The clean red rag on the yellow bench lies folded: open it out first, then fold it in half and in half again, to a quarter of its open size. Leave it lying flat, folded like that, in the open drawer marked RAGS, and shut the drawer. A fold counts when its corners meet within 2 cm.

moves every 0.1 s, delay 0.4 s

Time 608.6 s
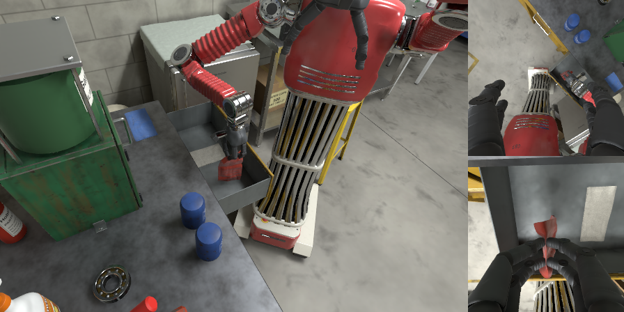C548 R507694426500600500451500587000t518493644i518508644m482508644r482493644e461639495 L545566386500600500404500527126t518574647i518426647m482426647r482574647e616543404

R491519518
R489520519
R489520519
R490519518
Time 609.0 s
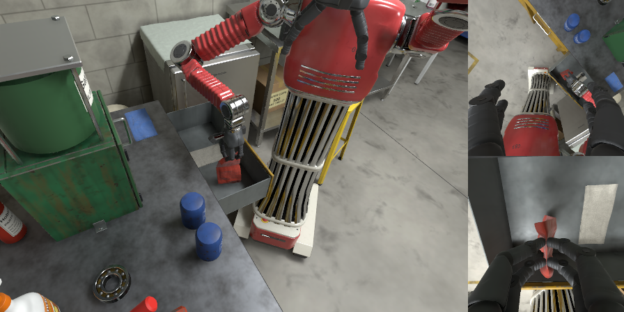C548 R504701432500600500451500587000t518493644i518508644m482508644r482493644e459637501 L545566386500600500404500527126t518574647i518426647m482426647r482574647e616543404

R491517517
R493514514
R494510510
R497506507
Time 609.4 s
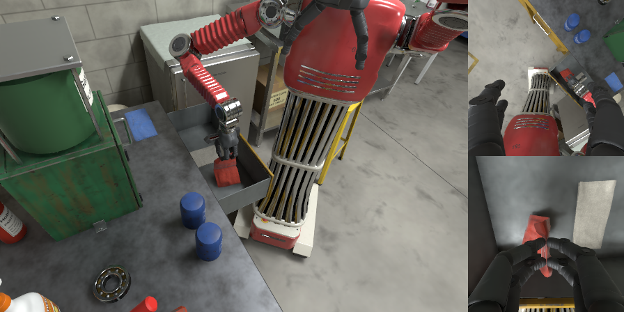C548 R500710440500600500451500587000t518493644i518508644m482508644r482493644e457633509 L545566386500600500404500527126t518574647i518426647m482426647r482574647e616543404

R499502504
hold
hold
hold
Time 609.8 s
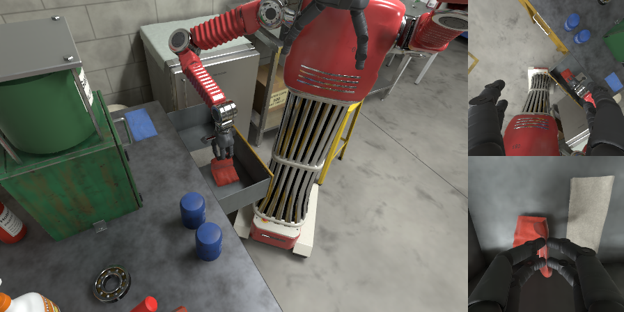C548 R497717445500600500451500587000t518493644i518508644m482508644r482493644e457632512 L545566386500600500404500527126t518574647i518426647m482426647r482574647e616543404

R501496497
R503492494
R506486490
R509480486
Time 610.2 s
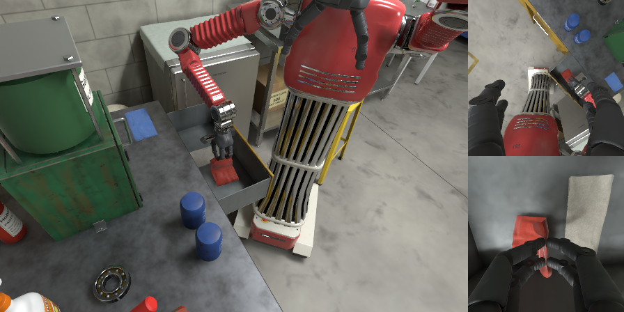C548 R496717446500600500451500587000t518493644i518508644m482508644r482493644e457631513 L545566386500600500404500527126t518574647i518426647m482426647r482574647e616543404

R512476482
R513473479
R513472477
R513474477501500500500
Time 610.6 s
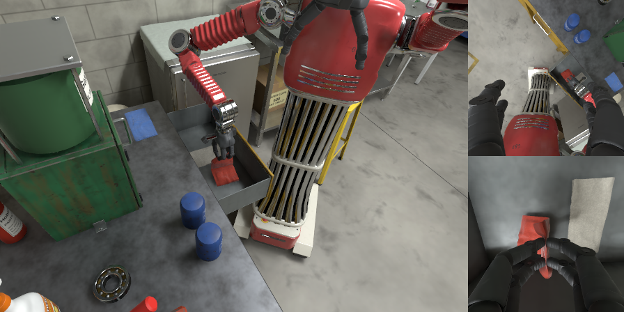C548 R499712441500600500451500587000t518493644i518508644m482508644r482493644e457633510 L545566386500600500404500527126t518574647i518426647m482426647r482574647e616543404

R514477476
R514481475
R515485475
R515489475
